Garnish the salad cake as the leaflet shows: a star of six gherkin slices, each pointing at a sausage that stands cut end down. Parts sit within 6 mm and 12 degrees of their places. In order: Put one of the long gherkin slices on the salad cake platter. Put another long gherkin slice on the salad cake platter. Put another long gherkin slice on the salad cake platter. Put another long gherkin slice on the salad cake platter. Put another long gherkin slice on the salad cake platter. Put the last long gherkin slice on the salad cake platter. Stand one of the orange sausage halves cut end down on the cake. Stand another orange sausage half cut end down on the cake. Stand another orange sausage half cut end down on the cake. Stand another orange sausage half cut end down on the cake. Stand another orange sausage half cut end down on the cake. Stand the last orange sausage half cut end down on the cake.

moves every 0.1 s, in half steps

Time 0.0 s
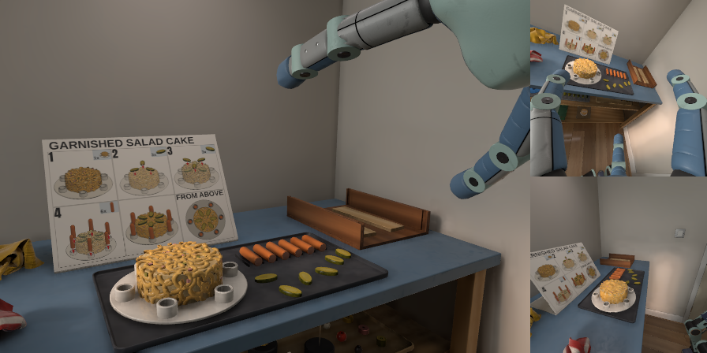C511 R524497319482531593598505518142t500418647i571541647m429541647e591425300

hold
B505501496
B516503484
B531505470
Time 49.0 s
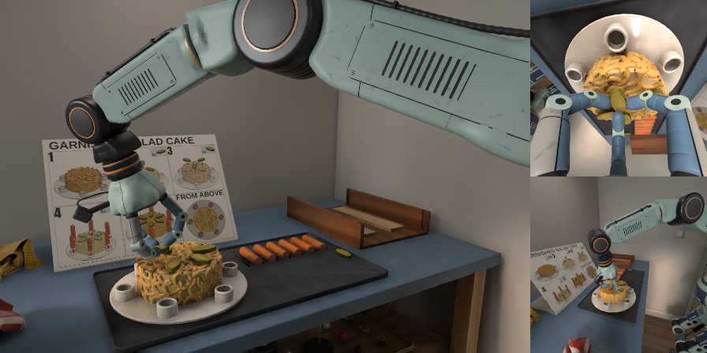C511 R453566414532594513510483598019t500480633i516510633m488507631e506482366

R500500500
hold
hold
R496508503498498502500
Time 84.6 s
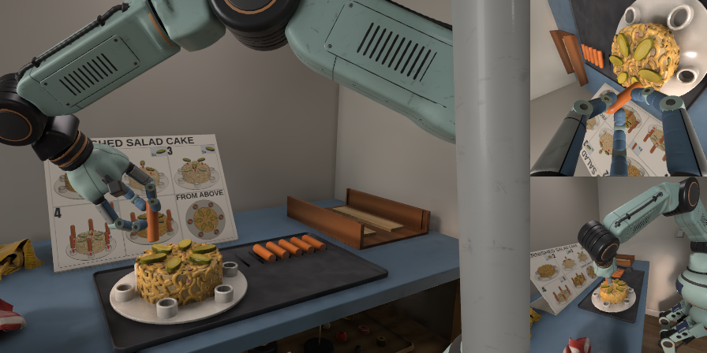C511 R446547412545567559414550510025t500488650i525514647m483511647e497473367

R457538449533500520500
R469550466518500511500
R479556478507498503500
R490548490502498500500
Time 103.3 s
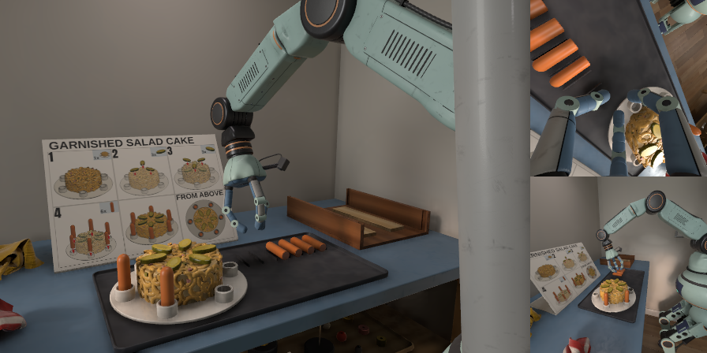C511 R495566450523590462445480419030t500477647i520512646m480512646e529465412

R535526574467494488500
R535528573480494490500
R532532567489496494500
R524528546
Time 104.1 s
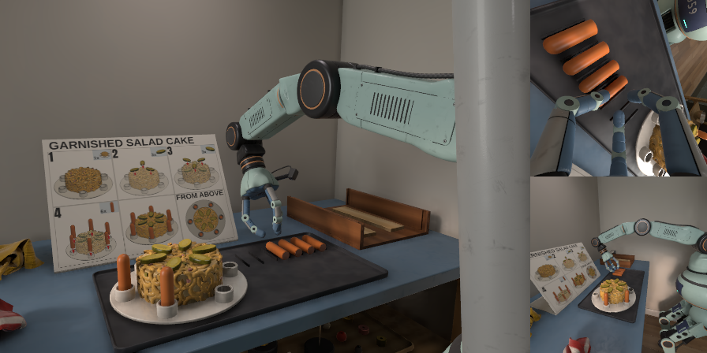C511 R503574467529582451446472421030t500477647i520512646m480512646e529496428

R498500500
hold
hold
hold
R502510502t500502499i498499499m502498499
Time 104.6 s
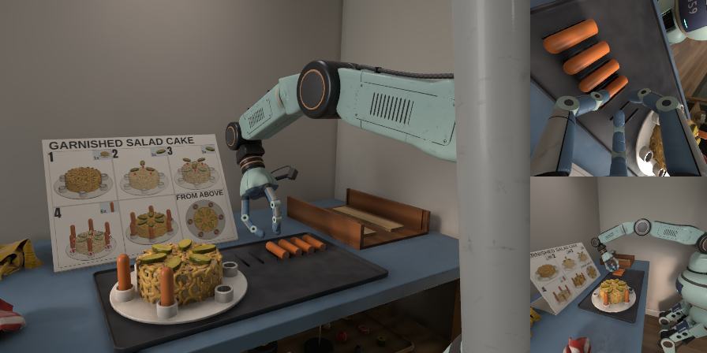C511 R503574467529582451446472421030t500477647i520512646m480512646e529496428

R503522504t500507498i492495497m508495497
R503532505t500503499i497498499m503498499
R501536506500498500500t500507497i491495496m508495496
R500532502t500501500i499500500m501500500
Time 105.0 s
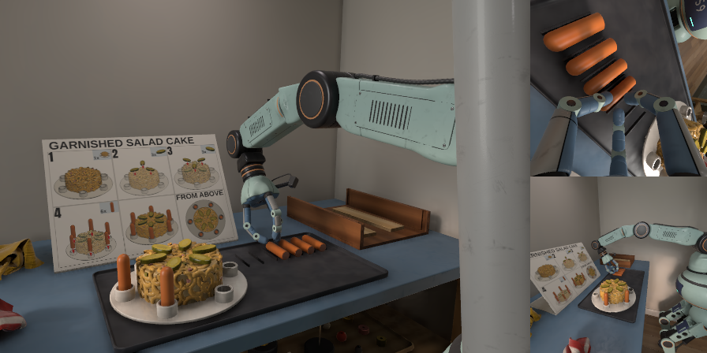C511 R504580468529582451446472421019t500482645i515508644m485509644e529502429

R500524500500500500500t500497501i503502502m497502502
Rt500495503
R500508500t500495503m494502503
Rt500494503
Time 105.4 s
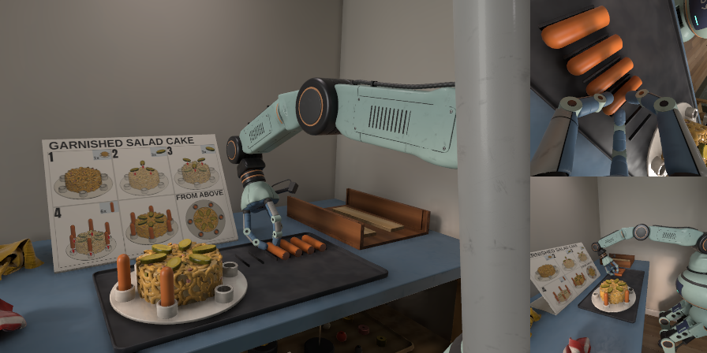C511 R504582468529582451446472420022t500483645i517510646m485511646e529504429

Rm495500502
Rt500505501i505503500m503496500
Rt500508499m507494497
Ri506503500
Rm505493496
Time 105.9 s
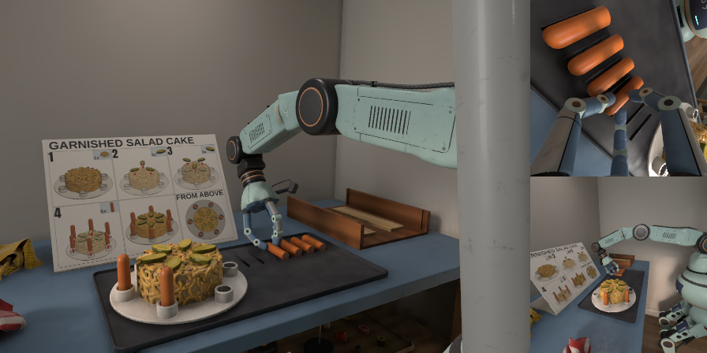C511 R504583468529582451446472420023t500486646i522513646m486512646e529504429

Rt500504499
Rm504493497
Rm503493498
hold
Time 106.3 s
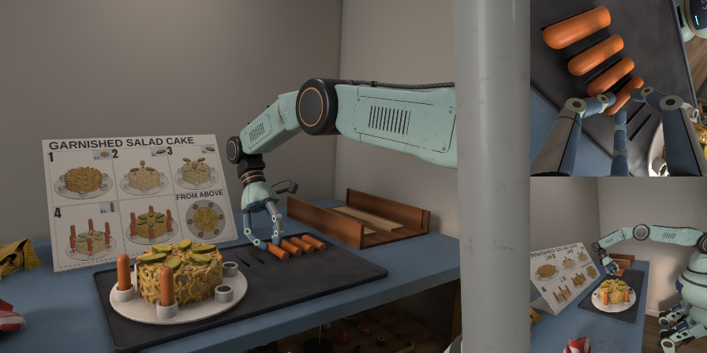C511 R504583468529582451446472420024t500486646i524514646m487511645e529504429

hold
hold
R497492496
R493478493
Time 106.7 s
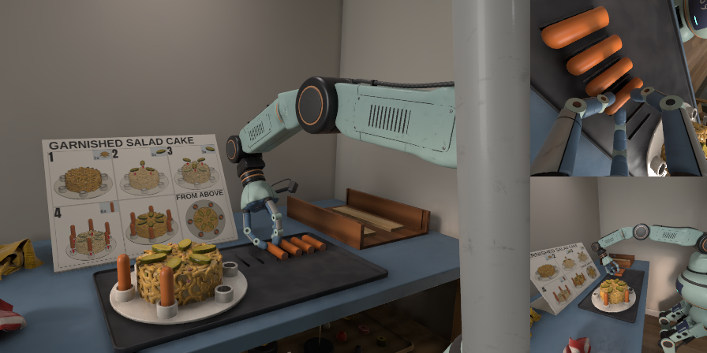C511 R503581468529582451446472421024t500485647i524514646m486511646e529503429

R479458488502498500500
R467446480505498497500t500506498
R452442473516502487500m505494497
R442444465525508474500t500507499
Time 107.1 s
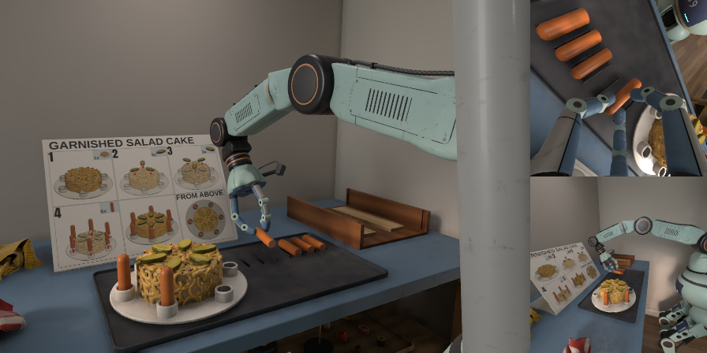C511 R495570463535584458444483419024t500486647i524514646m485511646e525495424

R435450460538514466500
R432456457551520461500
R430460455558524466500
R430460455563526471500
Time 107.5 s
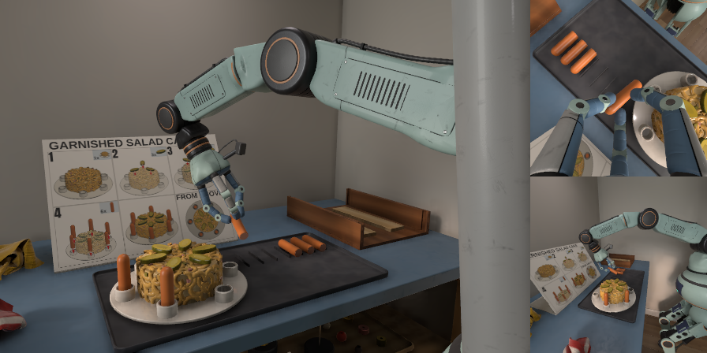C511 R481560454552584485433529432024t500487648i524514646m485511646e513487411

R430464457567526476500
R428466455570526484500
R427470453572526492500
R432472455571524500500
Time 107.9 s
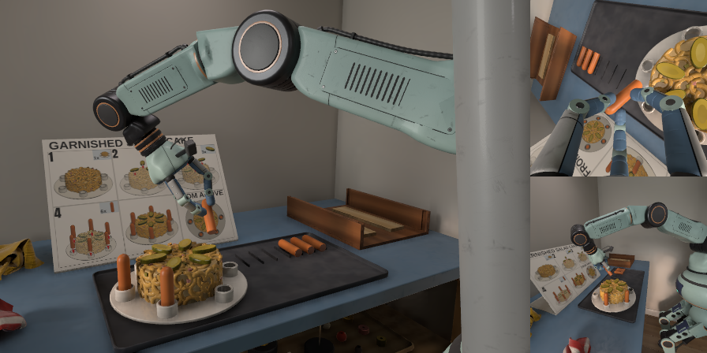C511 R465553445560578517427562472024t500487648i524514646m485511646e503484397

R432476455571522506500
R430482455572522512500
R430490455571520518500
R432498455566516523500
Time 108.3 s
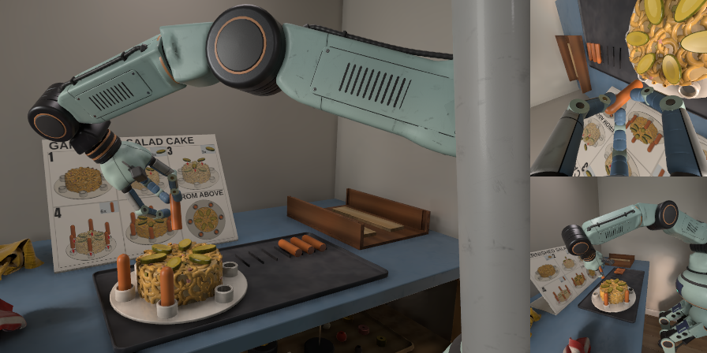C511 R450549436557567548419556517024t500487648i524514646m485511646e495486383

R434512458554512524500
R441528463541508520500
R456546474525504513500
R472554483512500508500
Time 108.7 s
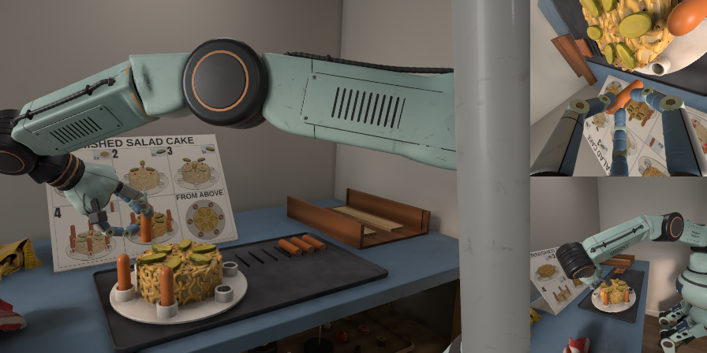C511 R438556429551560561414539534024t500487648i524514646m485511646e489497373

R486546493
R495532497
R500516500
hold
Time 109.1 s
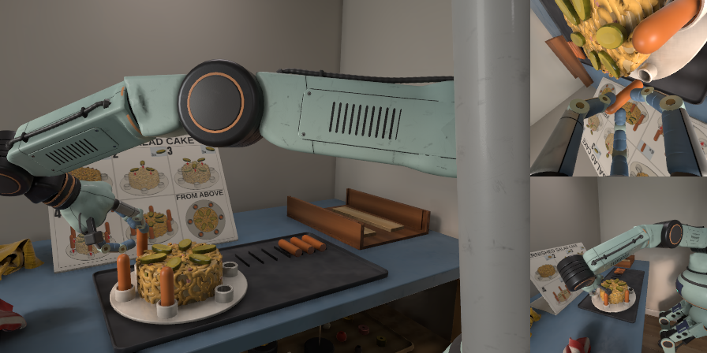C511 R437561429550560562414538534024t500487648i524514646m485511646e488504372

hold
hold
hold
R499504496495496497500
R498506490490492492500
